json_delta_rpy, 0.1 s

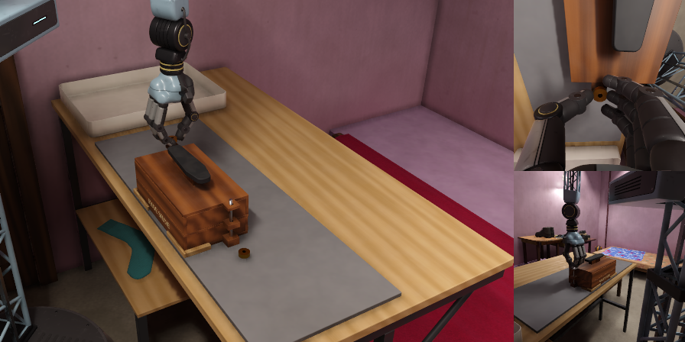R 393 340 157, -4 -4 -100, -74 -67 5, 22, tips 0 -22 175, 30 14 177, 0 23 179, -30 15 177. Camera 889 -1025 891, -16 85 -51, 98 20 2

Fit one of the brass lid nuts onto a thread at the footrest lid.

{"arm": {"position": {"x": -0.2, "y": 0.3, "z": -1.5}, "grip": 0.05}}
